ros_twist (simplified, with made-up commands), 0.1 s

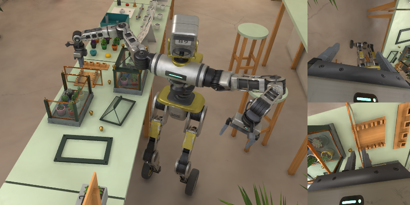R -26 -699 178, -3 -1 -100, -96 -27 3, 20. L 419 375 382, 0 -26 -97, 0 -97 26, 110. Base. Camera 1348 355 1315, -70 -27 -66, -39 92 4

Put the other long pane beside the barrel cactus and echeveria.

right_twist: {linear: {x: 0.000, y: 0.000, z: -0.080}, angular: {x: 0.00, y: 0.00, z: 0.00}}
right_gripper: {position: 0.020}
left_twist: {linear: {x: 0.000, y: 0.000, z: 0.000}, angular: {x: 0.00, y: 0.00, z: 0.00}}
left_gripper: {position: 0.110}
cmd_vel: {linear: {x: 0.000, y: 0.000}, angular: {z: 0.00}}
